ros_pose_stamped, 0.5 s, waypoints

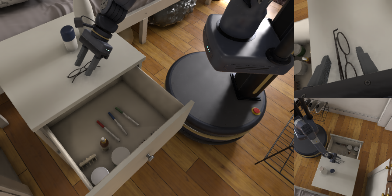R 648 214 262, 48 50 -72, 71 -70 -1, 52. Camera 450 679 784, -5 -56 -83, -100 -1 7
pose: {position: {x: 0.6477, y: 0.2138, z: 0.2615}, orientation: {x: -0.856, y: -0.356, z: -0.343, w: 0.148}}
gripper: {position: 0.0518}

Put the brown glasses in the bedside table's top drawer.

pose: {position: {x: 0.6502, y: 0.2166, z: 0.2492}, orientation: {x: -0.857, y: -0.357, z: -0.341, w: 0.149}}
gripper: {position: 0.0248}
